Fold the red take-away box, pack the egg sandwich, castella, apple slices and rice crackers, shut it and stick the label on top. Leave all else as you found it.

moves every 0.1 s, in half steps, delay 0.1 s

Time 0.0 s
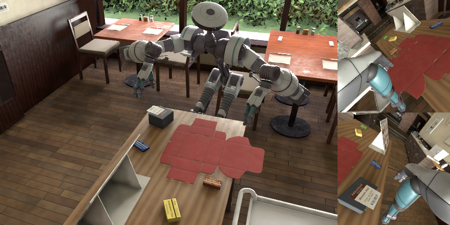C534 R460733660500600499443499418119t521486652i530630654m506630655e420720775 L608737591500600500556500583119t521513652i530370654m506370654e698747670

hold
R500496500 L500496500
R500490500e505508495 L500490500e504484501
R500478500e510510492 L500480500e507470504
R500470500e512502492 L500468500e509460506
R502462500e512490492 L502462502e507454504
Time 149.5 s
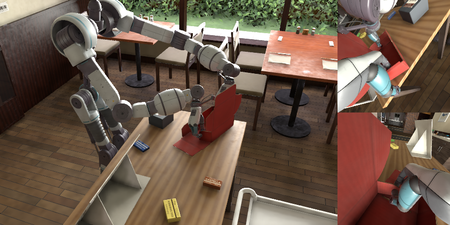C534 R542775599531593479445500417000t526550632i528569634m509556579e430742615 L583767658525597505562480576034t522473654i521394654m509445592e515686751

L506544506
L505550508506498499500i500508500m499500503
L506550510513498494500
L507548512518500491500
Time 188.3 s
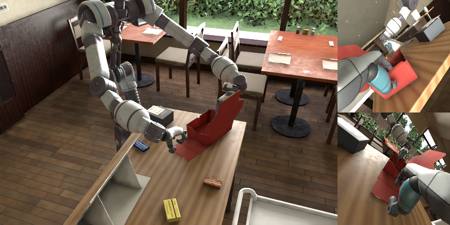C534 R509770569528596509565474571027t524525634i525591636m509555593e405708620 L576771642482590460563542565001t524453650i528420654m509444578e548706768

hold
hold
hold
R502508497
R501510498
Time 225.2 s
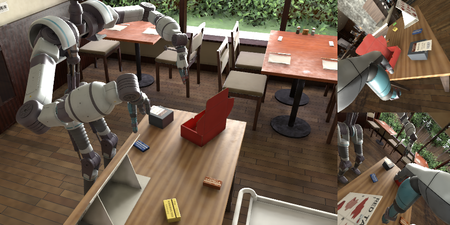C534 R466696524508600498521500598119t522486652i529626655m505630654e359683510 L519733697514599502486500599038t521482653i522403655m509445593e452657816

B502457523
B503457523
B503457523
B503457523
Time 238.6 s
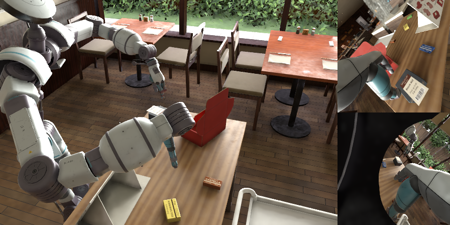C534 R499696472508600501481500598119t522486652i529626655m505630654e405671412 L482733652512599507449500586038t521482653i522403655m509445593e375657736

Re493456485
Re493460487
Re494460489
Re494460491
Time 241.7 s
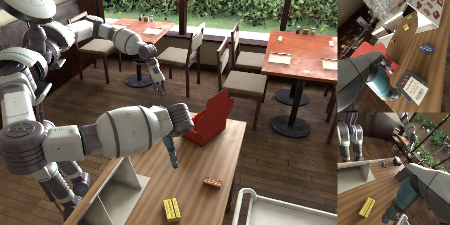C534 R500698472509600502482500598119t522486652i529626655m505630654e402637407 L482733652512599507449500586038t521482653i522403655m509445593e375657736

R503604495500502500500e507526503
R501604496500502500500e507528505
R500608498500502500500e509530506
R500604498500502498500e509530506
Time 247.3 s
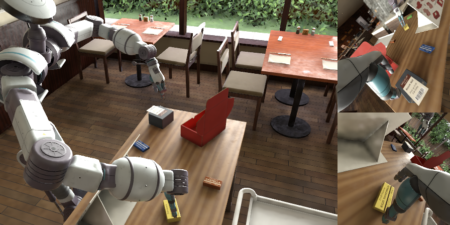C534 R500764471509600501485500599119t522486652i529626655m505630654e411658413 L482733652512599507449500586038t521482653i522403655m509445593e375657736

R502566500e520526520
R500538502
hold
R500498500500500498500
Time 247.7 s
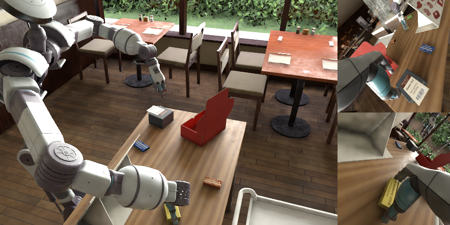C534 R500778471508600502481499598119t522486652i529626655m505630654e416664417 L482733652512599507449500586038t521482653i522403655m509445593e375657736

Rt499508502i501500500m500498500
R500502500t499511502i501497500m500495500
Rt500513501i500494500m500492500
Rt500503500i500504499m500490500
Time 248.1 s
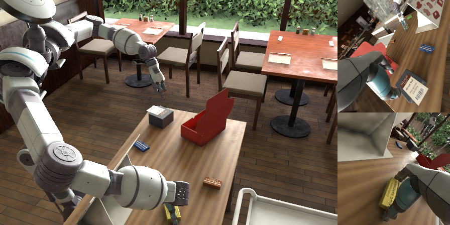C534 R500777471508600502481500598113t521493653i530623656m505628654e416664417 L482733652512599507449500586038t521482653i522403655m509445593e375657736

Rt500498500m500489500
Rt500502500i500500501m500501500
Rt500511501i500494501m500503500
Rt500516502i500492502m500502500
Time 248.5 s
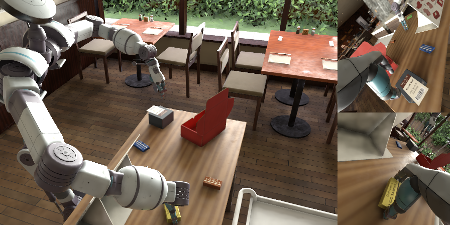C534 R500777471508600502481500598108t522494653i530626655m505619654e416664417 L482733652512599507449500586038t521482653i522403655m509445593e375657736

Rt500511501m500497500
Rt500510500i500492501m500494500
hold
Rt500510501
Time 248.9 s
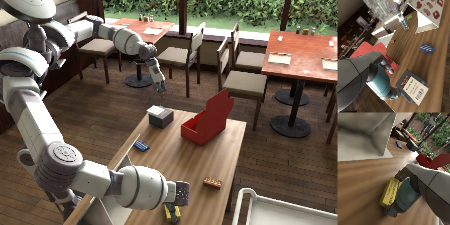C534 R500777471508600502481500598101t522500654i530622655m505621654e416664417 L482733652512599507449500586038t521482653i522403655m509445593e375657736

Rt500511501i500496501
R500492500
R500454500
R500410500e479456478
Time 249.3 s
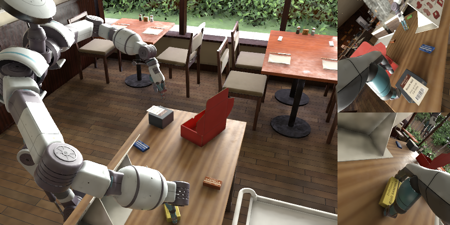C534 R500777471508600502481500598101t522500653i530621655m505621654e415664417 L482733652512599507449500586038t521482653i522403655m509445593e375657736

R501384506e475444474
R497388517500504500500e477450478
R499406545500510502500e485462487
R501426575500516502500e497470495
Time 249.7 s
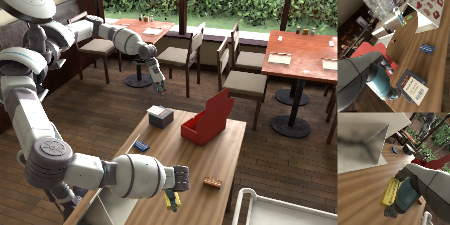C534 R500757473509600502482500598101t522500653i530621655m505621654e411655412 L482733652512599507449500586038t521482653i522403655m509445593e375657736

R501454598500522502500e509480504
R499478608500524500500e520486510
R500486614502524500500e528486517
R499492616502524500500e535488522
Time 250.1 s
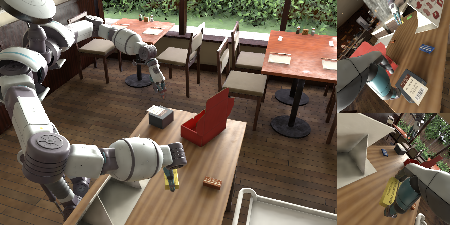C534 R500746491509600500497500600101t522500653i530621655m505621654e412649412 L482733652512599507449500586038t521482653i522403655m509445593e375657736

R501490616502526500500e540484527
R499492616500526500500e547478533
R499492616500526498500e555472540
R499490616502524498500e560466547
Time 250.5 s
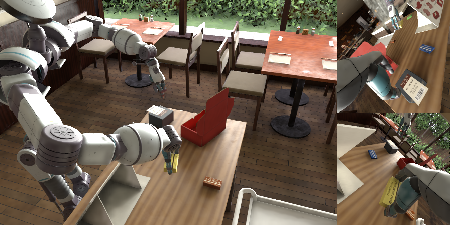C534 R500745514508600498515500599101t521500653i530621655m505621654e421646418 L482733652512599507449500586038t521482653i522403655m509445593e375657736

R498492615502524500500e564462557
R502490614502526498500
R503490616500526498500
R503496618500524500500
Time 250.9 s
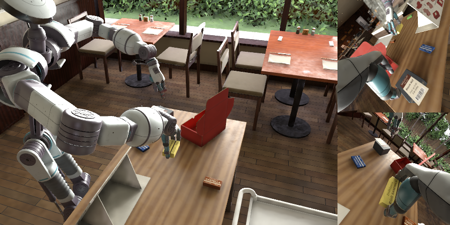C534 R500742538508600497533500595101t521500653i530621655m505621654e434638430 L482732652512599507449500586038t521482653i522403655m509445593e375657736

R511498616500522498500
R521500614502522498500
R532502610502520498500e557534580
R541506606502518498500e556532589
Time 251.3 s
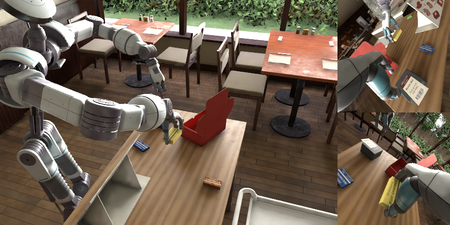C534 R502742562507600496548500588101t521500653i530621655m505621654e447640445 L482733652512599507449500586038t521482653i522403655m509445593e375657736

R551508604500516498500e553530593
R559514600500514498500e548532597
R566516595500512498500e542528600
R569518590502510498500e536528601
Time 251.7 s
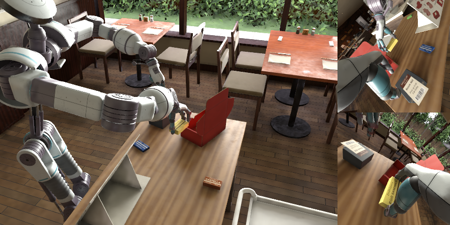C534 R512743583506600495558501582101t521500653i530621655m505621654e458646465 L482733652512599507449500586038t521482653i522403655m509445593e375657736

R572518588501510496500e532526602
R574520587499508496500
R575520589500508498500
R577518589502510498500
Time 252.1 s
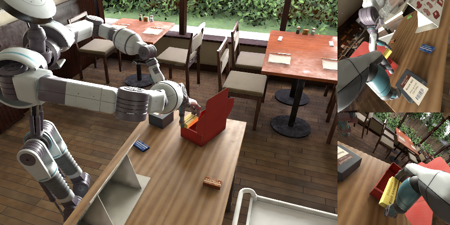C534 R526747601506600494563500577101t521500653i530621655m505621654e465650486 L482733652512599507449500586038t521482653i522403655m509445593e375657736

R574520587502510498500e511532616
R569520580499508496500e506528613
R545510552499506496500e501518575
R516506521
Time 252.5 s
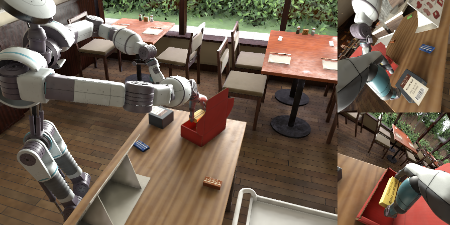C534 R541751619505600494568500573101t521500653i530621655m505621654e468656510 L482733652512599507449500586038t521482653i522403655m509445593e375657736

hold
hold
hold
R502502500
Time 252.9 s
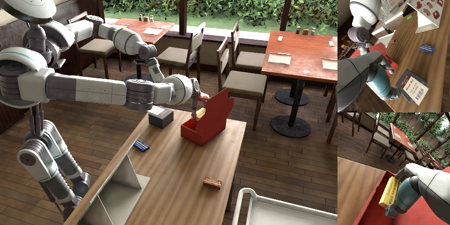C534 R543751622506600494569500572101t521500653i530621655m505621654e468658514 L482733652512599507449500586038t521482653i522403655m509445593e375657736

R504524501
R510564498
R510592498500498500500e491558526
R510586498e491552526
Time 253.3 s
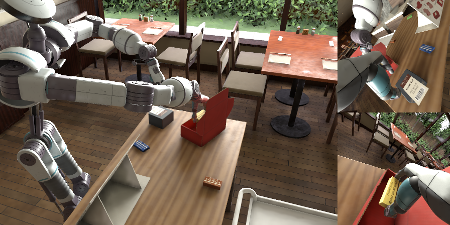C534 R544757622506600494569500572101t521500653i530621655m505621654e467662515 L482733652512599507449500586038t521482653i522403655m509445593e375657736

R506568499e490542522
R500562498e488540521
R500548498t500505501i500497501m500498501e491530514
R500524500t501500500i500499500m500499500
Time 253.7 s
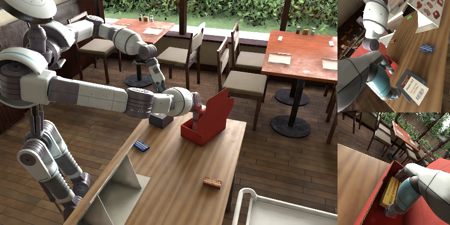C534 R545773621506600494569500573101t521500653i530621655m505621654e465672520 L482733652512599507449500586038t521482653i522403655m509445593e375657736

Rt500499500i500501500m500501500
hold
R498500500t499500500i500501500m500502500
Rt500499500i500501500
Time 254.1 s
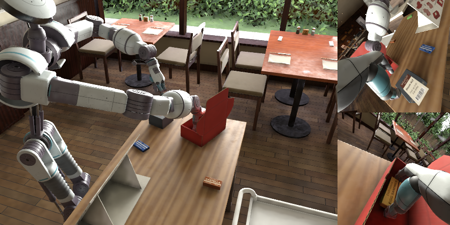C534 R546776621507600494569500573105t522498653i530623655m505622654e465673521 L482733652512599507449500586038t521482653i522403655m509445593e375657736

Rt500495500i500504499m500505500
Rt500492500i500506499
Rm500503500
hold
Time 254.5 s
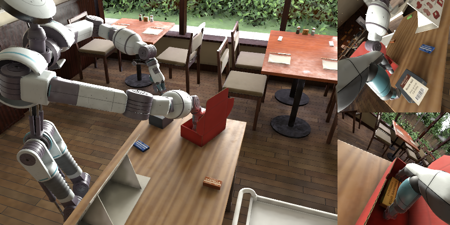C534 R545776622507600494569500573115t521492653i530628654m505626654e464674521 L482733652512599507449500586038t521482653i522403655m509445593e375657736

hold
Ri499500500
Ri500499500
hold
Ri500499500
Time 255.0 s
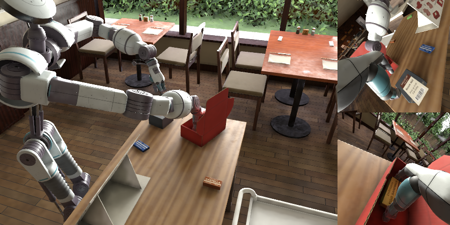C534 R545776621507600494569500573117t521490653i530628654m505627654e465674521 L482733652512599507449500586038t521482653i522403655m509445593e375657736

R500482500
R500450500
R500418500
R498400500e513434473
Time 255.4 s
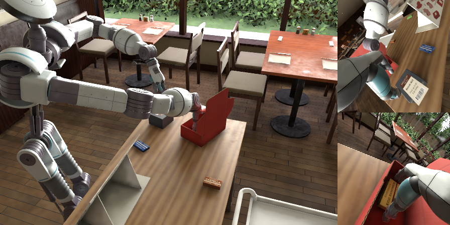C534 R545770622507600494569499573117t521490653i530627654m505627654e465671519 L482733652512599507449500586038t521482653i522403655m509445593e375657736

R484406489500502502500t500504500i500496500m500496500e513430461
R466414470498506500500t500504501i500497501m500499500
R446442445496512501500t500507501i500495501m500497500
R435464429496514501500t500501500i500499500m501500500
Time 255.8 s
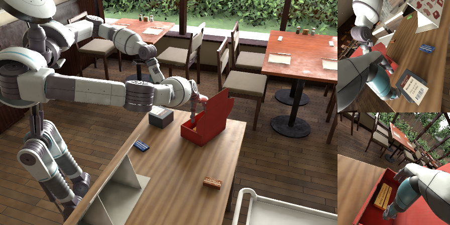C534 R541751618508600494571499571111t521493654i530624655m505625654e468657510 L482733652512599507449500586038t521482653i522403655m509445593e375657736

R427480421496516503500t500503500i500497500m500498500
R424486417496516503500t500497499i500501499e488476409
R425486419496516501500i500501500e485476415
R425488419494514501500e482480418
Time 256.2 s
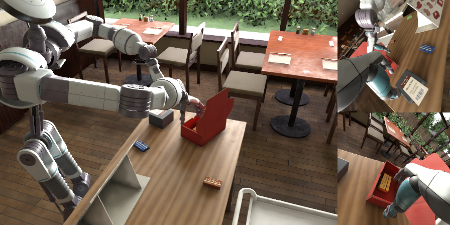C534 R526746602507599491578500562107t522495653i530622655m505623654e466651491 L482733652512599507449500586038t521482653i522403655m509445593e375657736

R425490419494514501500e479484423
R427486419494516501500e477484425
R432486414494518501500e475486427
R437490409495522503500e474488430
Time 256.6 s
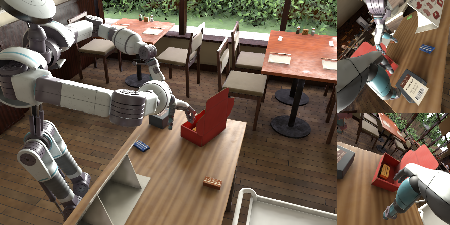C534 R511743585507599488585501553110t522493653i530623655m505623654e462648474 L482733652512599507449500586038t521482653i522403655m509445593e374657736

R456494403492526502500e471490434
R482496398490530500500e472490442
R510502396490534502500e477492454
R535508399490536502500e483496467
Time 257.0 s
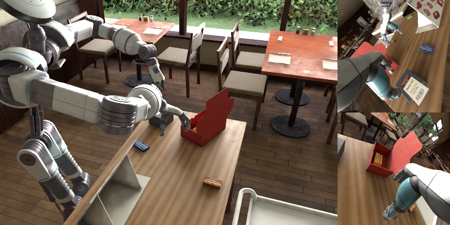C534 R503741565504598483593502536110t522493653i530623655m505623654e456646460 L482733652512599507449500586038t521482653i522403655m509445593e374657736

R559508409490538500500e490496482
R573510416489536498500e497500496
R578514421490536500500e503504504
R581512423490536500500e506506509
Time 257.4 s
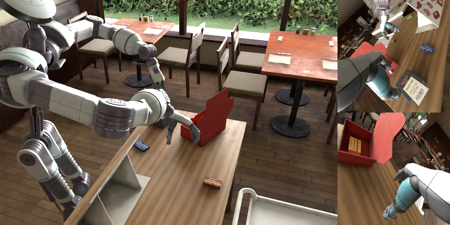C534 R515743546499597477599504511110t522493653i530623655m505623654e453646454 L482733652512599507449500586038t521482653i522403655m509445593e375657736

R582510422489536498500e507506513
R580512423491534496500e507506517
R580514423491534496500e510510520
R580514423491534498500e513514526
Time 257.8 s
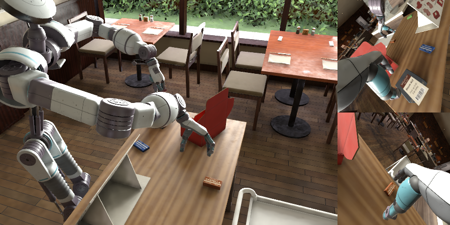C534 R531745530493596472599503486110t522493653i530623655m505623654e454647456 L482733652512599507449500586038t521482653i522403655m509445593e375657736

R579522425491534498500e516520531
R578532429491532498500e518526537
R558560444491526498500e516542542
R534586467e512554538
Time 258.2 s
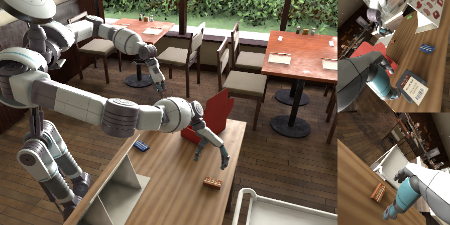C534 R547750515486594470593501463110t522493653i530623655m505623654e457650462 L482733652512599507449500586038t521482653i522403655m509445593e375657736

R512582487498504498500e505548527
R502546498
R500510500499500496500
hold
